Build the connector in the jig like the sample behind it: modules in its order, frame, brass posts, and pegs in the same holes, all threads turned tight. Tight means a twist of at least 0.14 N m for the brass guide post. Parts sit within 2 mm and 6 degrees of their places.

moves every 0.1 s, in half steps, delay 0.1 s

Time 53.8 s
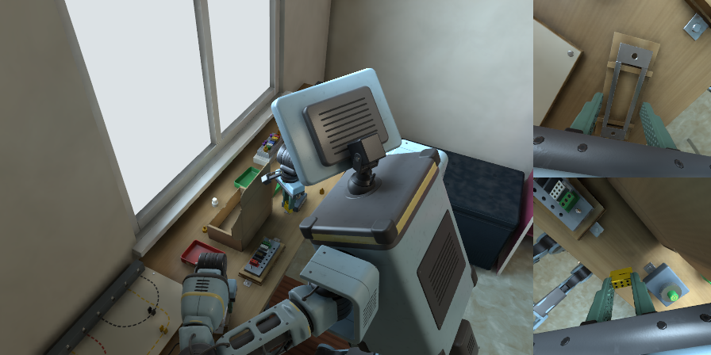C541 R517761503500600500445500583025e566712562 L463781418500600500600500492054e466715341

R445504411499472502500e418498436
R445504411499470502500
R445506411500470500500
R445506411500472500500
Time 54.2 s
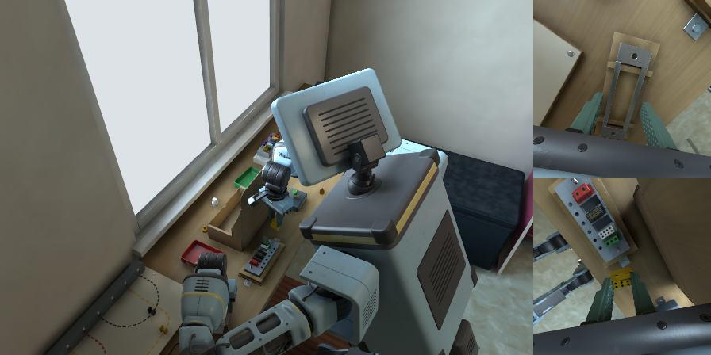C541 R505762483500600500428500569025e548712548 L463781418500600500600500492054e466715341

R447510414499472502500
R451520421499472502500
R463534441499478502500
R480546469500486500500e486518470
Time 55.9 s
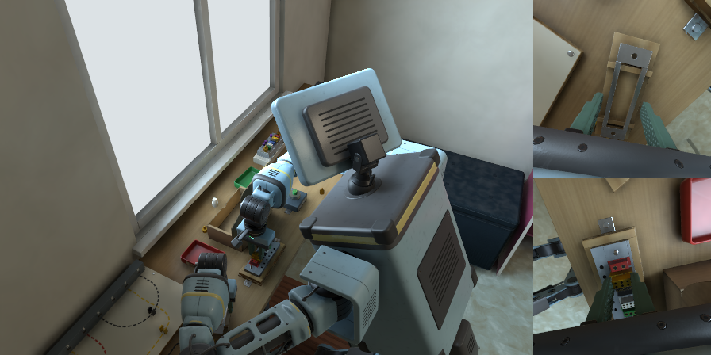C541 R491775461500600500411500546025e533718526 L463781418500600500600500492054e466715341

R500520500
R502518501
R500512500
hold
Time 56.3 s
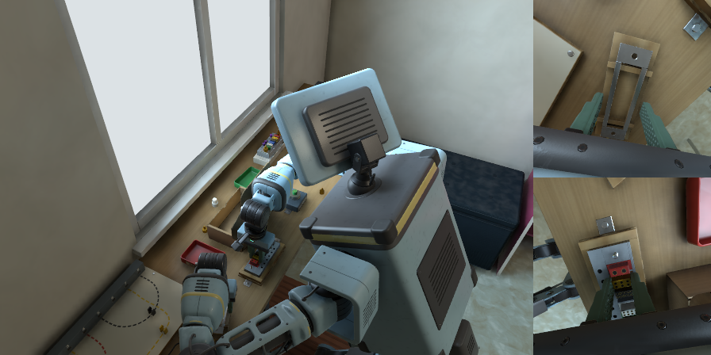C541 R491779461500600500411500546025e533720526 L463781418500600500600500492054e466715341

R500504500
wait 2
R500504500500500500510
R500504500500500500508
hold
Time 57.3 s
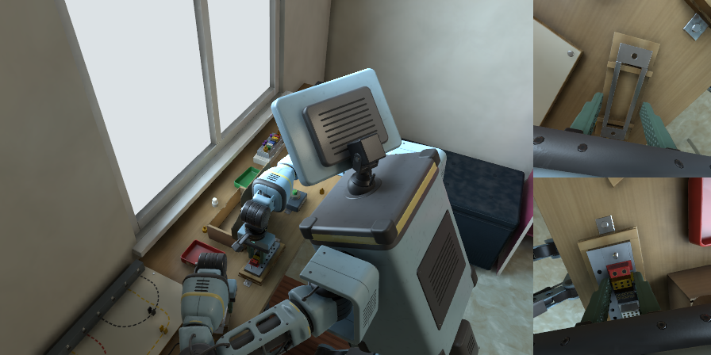C541 R491778461500600500411500546033e533720526 L463781418500600500600500492054e466715341

R537456546
R555472569e543484574
R563486579500498500500e557488586
R566496581500498500503e565496583
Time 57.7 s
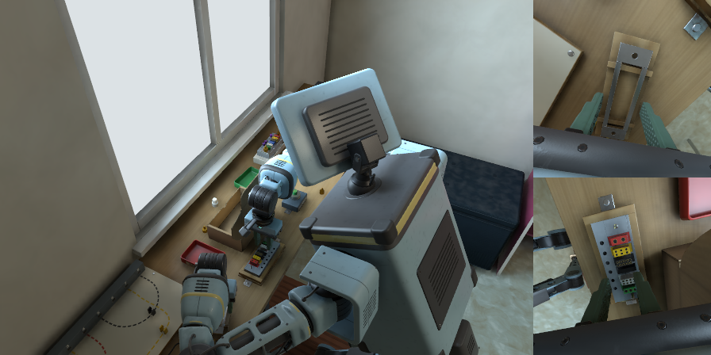C541 R498769470499600500411500546033e538716537 L463781418500600500600500492054e466715341

R568498582e572498579
R567498584e577496573
R565498583e583496570
R562498586e591496564
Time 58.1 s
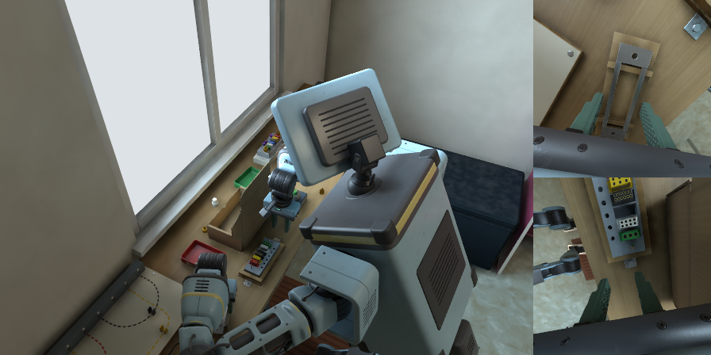C541 R513768488499600500411499545036e554715554 L463781418500600500600500492054e466715341

R554498591501498498500e596496558
R545498595e600494551
R537498598
R528496602
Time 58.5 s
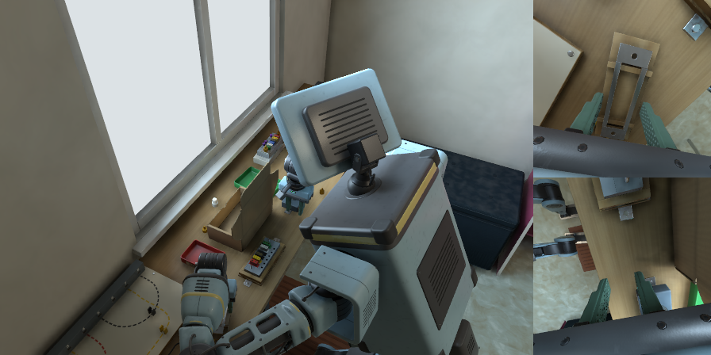C541 R525768507499600500410499545036e575714567 L463781418500600500600500492054e466715341

R520496605
R511498605
R502500605
R497502606500498500503e551492506
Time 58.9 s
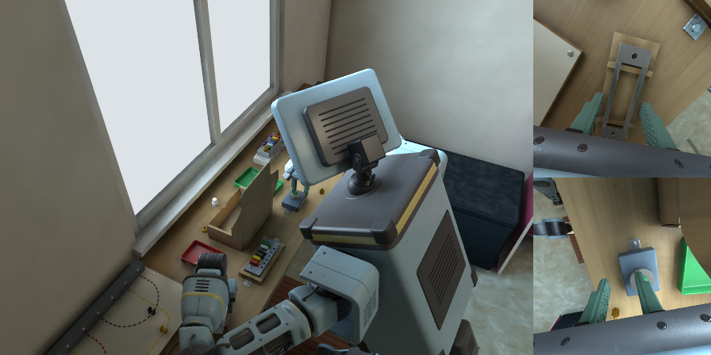C541 R529767529499600499410500544036e595713572 L463781418500600500600500492054e466715341

R495502605e537488503
R495502605e530494502
R495502605
R495502605
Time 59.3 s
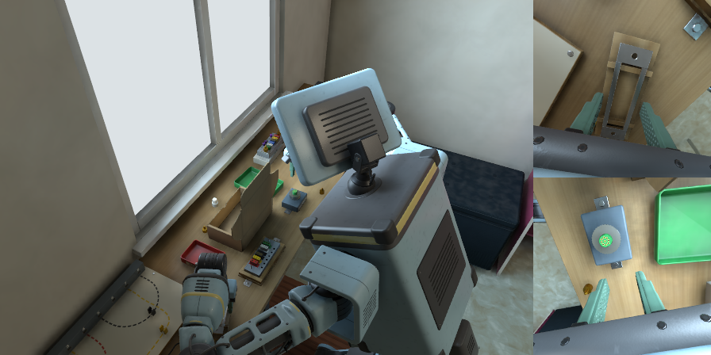C541 R528768552499600499410500544039e604712573 L463781418500600500600500492054e466715341

R496504604
R495504605
R495504605503498499500
R495502605
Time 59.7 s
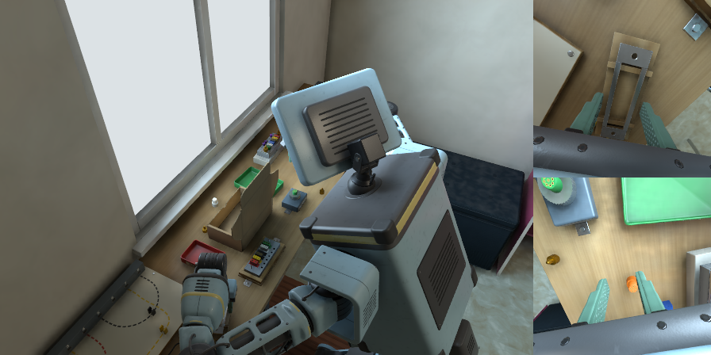C541 R527768576499600499410500544039e605713573 L463781418500600500600500492054e466715341

R494502605e471496499
R495508601500500500500e465496498
R494514596
R495528576
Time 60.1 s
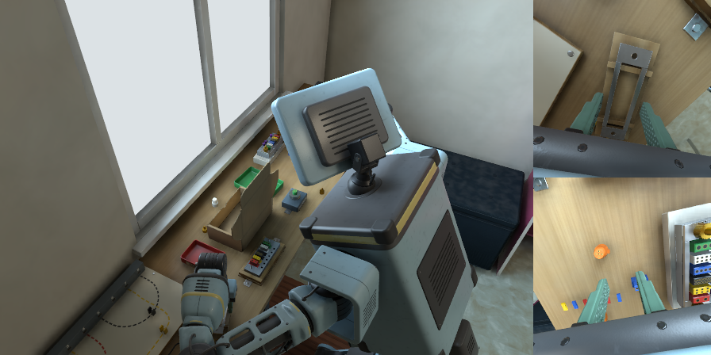C541 R526769598500600499410500543039e600712573 L463781418500600500600500492054e466715341

R495544545
R497542519
R497520505
R499504502
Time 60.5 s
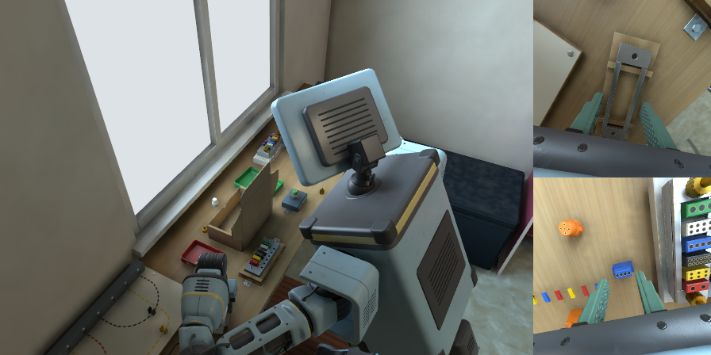C541 R526777610500600499410500543039e593716572 L463781418500600500600500492054e466715341

hold
hold
R497502496500498500500
R495506493
R495512493
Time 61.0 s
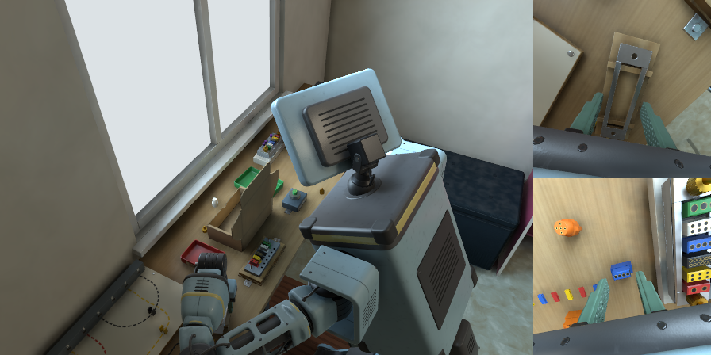C541 R526778610500600499409500542039e593716572 L463781418500600500600500492054e466715341

R497516496500500500496
R500516500
R499514502
R500510500
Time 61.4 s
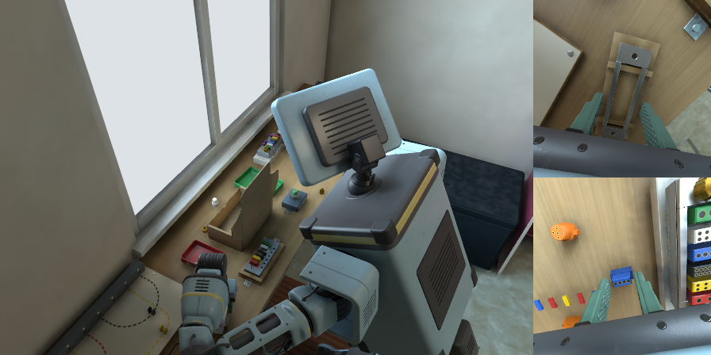C541 R525781609500600499409500542035e592717572 L463781418500600500600500492054e466715341

R500506500
hold
R500500500
R500500500500500500465
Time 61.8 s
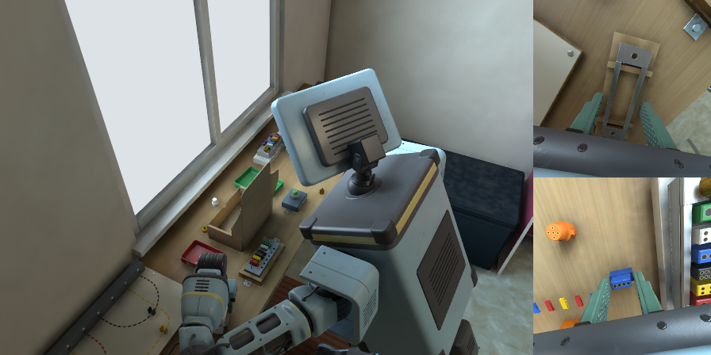C541 R525782609500600499409500542035e592718571 L463781418500600500600500492054e466715341

hold
hold
hold
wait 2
R499472497
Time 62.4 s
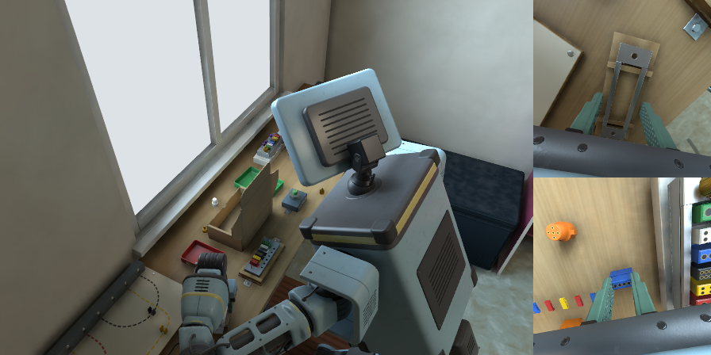C541 R525782609500600499409500542025e592718571 L463781418500600500600500492054e466715341

R499442493
R501420476e522464505
R501416454e529462506
R500434426500502500500e533472506
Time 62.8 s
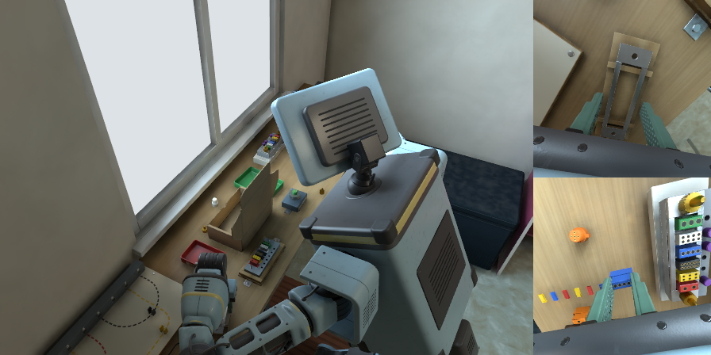C541 R525769605499600500409500542025e594714572 L463781418500600500600500492054e466715341

R501460406e531484505
R499478396
R499486392
R500492390
